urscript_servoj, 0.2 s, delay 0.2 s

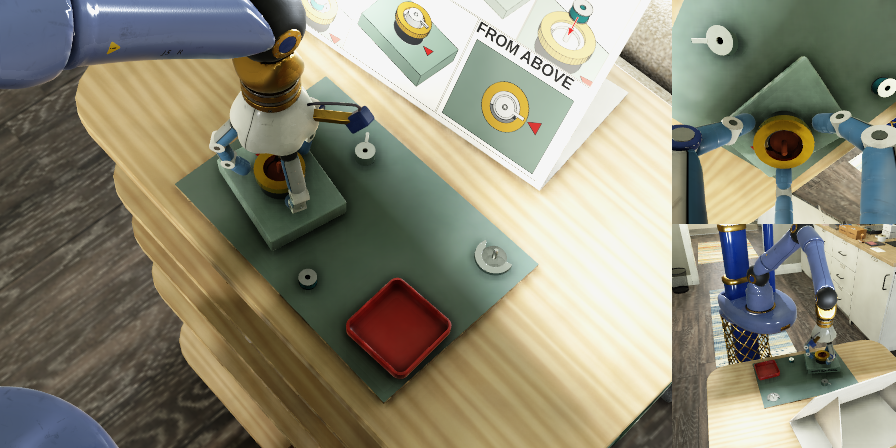R joints -24 42 -40 94 32 56 163, 558 -30 50, 0 1 -100, -98 18 0, 65, tips 0 -41 143, 35 20 143, -35 20 142. Torso joints 485. Base. Camera 84 -344 933, 44 22 -87, 45 -89 0
servoj([-0.4257, 0.7388, -0.7066, 1.6327, 0.5595, 0.9842, 2.8524])
rq_move(138)
set_thumb([0.000, -0.041, 0.143])
set_index([0.035, 0.020, 0.143])
set_middle([-0.035, 0.020, 0.142])
set_torso([0.485])
set_base([0.000, 0.000, 0.0000])

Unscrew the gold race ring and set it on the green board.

servoj([-0.4238, 0.7379, -0.7007, 1.6321, 0.5486, 0.9773, 2.8212])
rq_move(156)
set_thumb([0.000, -0.035, 0.136])
set_index([0.031, 0.018, 0.137])
set_middle([-0.030, 0.018, 0.136])
